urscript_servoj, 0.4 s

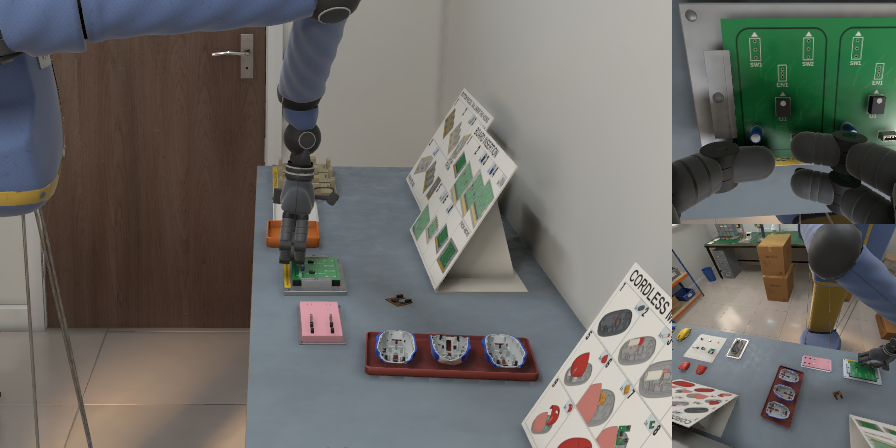R joints 98 -2 -124 97 -58 8 -72, 626 150 808, -7 -5 -100, -18 -98 6, 10, tips 0 -18 159, 15 14 155, -15 16 160. Torso joints 742. Base. Camera 327 -2058 1554, 17 94 -29, 99 -17 2
servoj([1.7111, -0.0285, -2.1603, 1.7001, -1.0058, 0.1393, -1.2517])
rq_move(238)
set_thumb([0.000, -0.018, 0.159])
set_index([0.015, 0.014, 0.155])
set_middle([-0.015, 0.016, 0.160])
set_torso([0.742])
set_base([0.000, 0.000, 0.0000])

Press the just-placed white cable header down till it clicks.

servoj([1.7365, -0.0227, -2.1474, 1.7142, -1.0037, 0.1637, -1.2422])
rq_move(230)
set_thumb([0.000, -0.019, 0.159])
set_index([0.015, 0.022, 0.167])
set_base([0.000, 0.000, 0.0002])
